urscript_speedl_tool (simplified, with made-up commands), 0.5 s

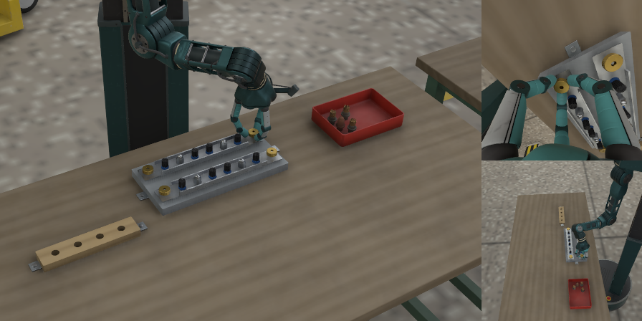R 76 1184 1593, 1 100 0, -45 0 -90, 21, tips 0 -19 153, 17 10 153, -16 9 154. Base. Camera 1229, 2 63 78, 100 -4 0

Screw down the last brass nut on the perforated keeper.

speedl(in_tool([-0.002, -0.002, 0.001, -0.01, -0.01, 1.88]), a=5)
rq_move(249)
set_thumb([0.000, 0.026, -0.014])
set_index([-0.031, -0.018, -0.019])
set_middle([0.031, -0.018, -0.018])
set_base([0.000, 0.000, 0.000])
